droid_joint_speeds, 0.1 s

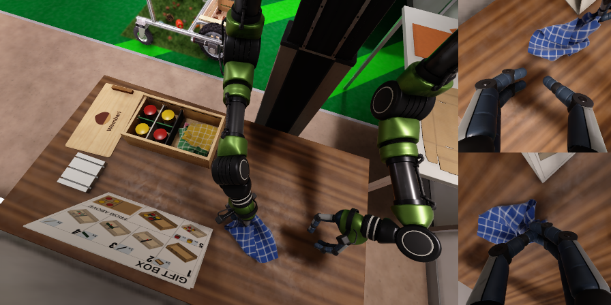R joints -16 -5 88 33 -50 123, 473 -66 111, 11 1 -99, -53 -84 -7, 0, tips 0 -3 144, 12 1 145, -12 3 146. L joints 15 -3 89 45 -109 27, 454 179 157, 34 -37 -86, -70 -71 4, 26, tips 0 22 146, 12 -21 147, -12 -21 147. Torso joints 842. Base. Camera 586 -105 813, -41 -8 -91, -34 94 7

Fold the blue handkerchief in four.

[-0.06, -0.12, 0.37, 0.09, -0.24, -0.29, 1.00, 0.000, 0.000, 0.000, 0.000, 0.000, 0.000, 0.000, 0.000, 0.000, 0.00, 0.00, 0.00, 0.00, 0.00, 0.00, 0.80, 0.000, 0.000, 0.000, 0.000, 0.000, 0.000, 0.000, 0.000, 0.000, 0.000, 0.000, 0.000, 0.00]
